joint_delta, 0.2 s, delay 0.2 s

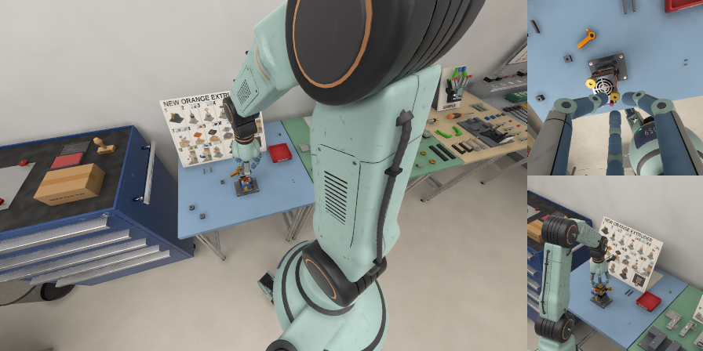R joints 7 8 122 1 43 149, 374 -45 158, 0 0 -100, -92 -40 0, 24, tips 0 -20 146, 17 10 146, -17 10 146. Torso joints 287. Base. Camera 28 164 678, 45 -36 -82, -63 -77 0

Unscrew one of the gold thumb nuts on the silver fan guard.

R501516506500478498501t500500501i500500501m500500501 B500500500
